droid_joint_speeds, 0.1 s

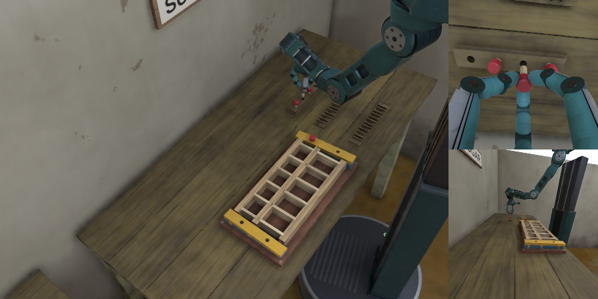R joints 34 23 76 -41 -102 -91, 394 -294 97, 0 -1 -100, 66 76 -1, 15, tips 0 -15 152, 14 8 152, -14 8 152. Torso joints 842. Base. Camera 102 968 1260, 30 -57 -77, -92 -39 -7

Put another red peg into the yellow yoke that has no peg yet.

[0.00, 0.00, 0.15, -0.02, -0.11, -0.10, 1.00, 0.000, 0.000, 0.000, 0.000, 0.000, 0.000, 0.000, 0.000, 0.000, 0.000, 0.000, 0.000, 0.00]
